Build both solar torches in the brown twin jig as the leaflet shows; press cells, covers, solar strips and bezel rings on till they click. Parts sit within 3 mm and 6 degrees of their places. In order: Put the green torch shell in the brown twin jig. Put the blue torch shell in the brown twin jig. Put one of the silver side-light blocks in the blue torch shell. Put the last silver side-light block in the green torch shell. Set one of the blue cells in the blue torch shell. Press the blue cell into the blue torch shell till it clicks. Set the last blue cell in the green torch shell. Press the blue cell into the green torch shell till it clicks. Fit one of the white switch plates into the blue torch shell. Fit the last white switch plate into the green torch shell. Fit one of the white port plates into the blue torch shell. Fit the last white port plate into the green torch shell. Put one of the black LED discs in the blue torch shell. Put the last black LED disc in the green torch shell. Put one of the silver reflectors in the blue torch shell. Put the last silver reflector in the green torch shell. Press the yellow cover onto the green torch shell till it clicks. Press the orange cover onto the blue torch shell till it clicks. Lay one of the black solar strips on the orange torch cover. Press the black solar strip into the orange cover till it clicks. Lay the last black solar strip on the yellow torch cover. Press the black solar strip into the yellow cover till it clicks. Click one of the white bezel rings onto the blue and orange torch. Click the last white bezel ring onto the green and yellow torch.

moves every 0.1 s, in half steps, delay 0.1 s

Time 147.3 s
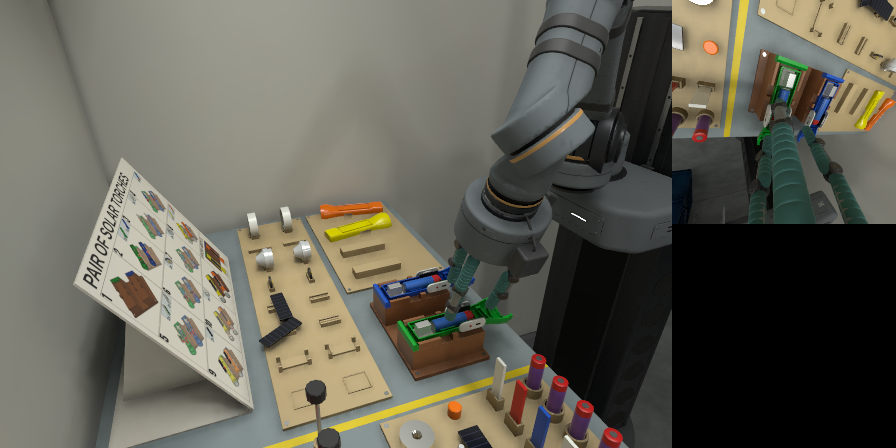C529 R541604381492594533404484522061e575499392

R420502566488518498462
R413510573486522500500
R411512575486522500500
R411512575486522500500
R409512576486520502500
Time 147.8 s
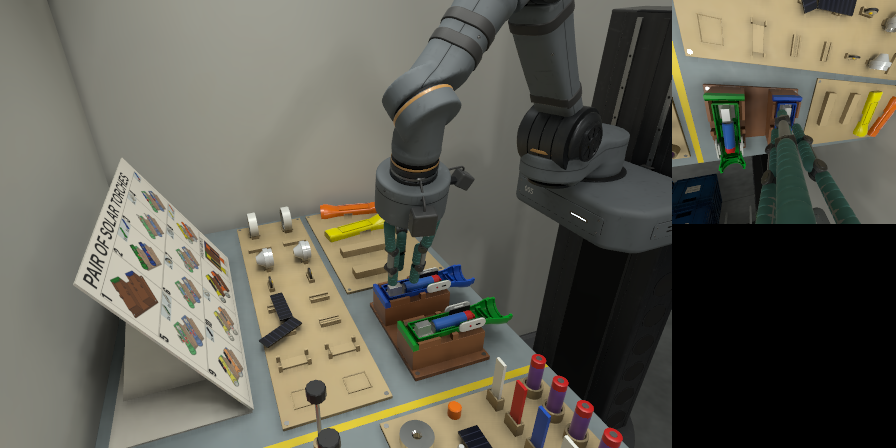C529 R519606400498598522410489541021e562498407

R409514576484520503500
R411512575484522503500
R411512575486522502500
R413514573486520500500
R416518568486518500500
